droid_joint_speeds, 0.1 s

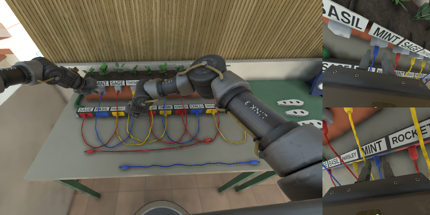R joints 88 -8 -119 73 -42 -21 0, 623 98 59, 50 26 -83, -7 -94 -34, 29. L joints 97 34 -123 69 -29 10 -41, 742 297 132, 47 -31 -83, -2 -94 34, 29. Torso joints 752. Base. Camera 129 -7 645, 66 -6 -75, -10 -100 0

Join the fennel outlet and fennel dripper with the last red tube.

[0.23, -0.08, 0.31, 0.20, -0.89, -0.12, 0.91, 0.73, 0.23, 0.17, 0.01, 0.82, -0.37, -0.90, 0.83, 0.73, -0.004, 0.000, 0.000, 0.00]
